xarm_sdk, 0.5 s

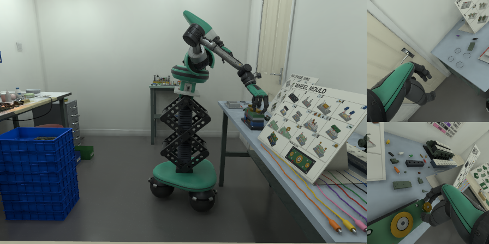R 337 -612 900, 0 1 -100, 57 -82 -1, 32, tips 15 23 124, 24 70 125, 6 70 125, -10 41 59, -21 39 53. L 335 348 1124, 1 0 -100, -96 26 -1, 36, tips 15 -21 124, 24 -72 125, 6 -73 126, -10 -40 66, -21 -39 60. Base. Camera -78 -1841 1164, 2 97 -26, 100 -1 2
right.set_servo_cartesian([336.5, -612.0, 899.7, -179.5, -0.4, 34.8])
right.set_gripper_position(279)
right.move_thumb(14.7, 23.5, 124.3)
right.move_index(23.9, 69.8, 125.5)
right.move_middle(6.0, 70.2, 125.0)
right.move_ring(-10.3, 41.3, 59.5)
right.move_little(-21.3, 39.4, 53.5)
left.set_servo_cartesian([334.8, 347.6, 1124.2, -179.2, 0.3, -105.3])
left.set_gripper_position(322)
left.move_thumb(15.4, -21.0, 124.0)
left.move_index(23.8, -72.1, 125.4)
left.move_middle(6.0, -72.7, 125.5)
left.move_ring(-10.2, -40.3, 66.1)
left.move_little(-21.1, -38.7, 59.9)
base.move(0.0, 0.0, 0.0)

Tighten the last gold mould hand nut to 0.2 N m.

right.set_servo_cartesian([335.5, -614.0, 901.2, -180.3, -0.5, 66.6])
right.set_gripper_position(285)
right.move_thumb(14.6, 23.3, 124.3)
right.move_index(23.9, 69.7, 125.4)
right.move_middle(6.5, 70.4, 125.0)
right.move_ring(-10.3, 40.4, 65.0)
right.move_little(-20.9, 39.2, 57.8)
left.set_servo_cartesian([335.3, 347.4, 1124.1, -179.2, 0.3, -105.3])
left.set_gripper_position(317)
left.move_thumb(15.3, -21.2, 124.0)
left.move_index(23.7, -72.3, 125.3)
left.move_middle(5.6, -72.0, 125.3)
left.move_ring(-10.3, -40.4, 65.3)
left.move_little(-20.7, -38.8, 60.0)
base.move(-0.1, 0.0, 0.0)
